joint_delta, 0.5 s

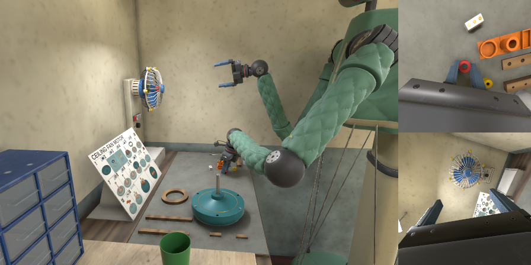R joints 19 -6 -27 134 -21 -76 78, 701 1 1346, 98 11 -17, -10 -42 -90, 110. L joints 38 37 -72 110 35 -79 -127, 638 84 848, 25 -7 -97, -27 -96 0, 26. Torso joints 900. Base. Camera 401 1270 1403, 30 -92 -27, -95 -31 0

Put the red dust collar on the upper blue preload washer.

L502502502505504496503474 B500500500
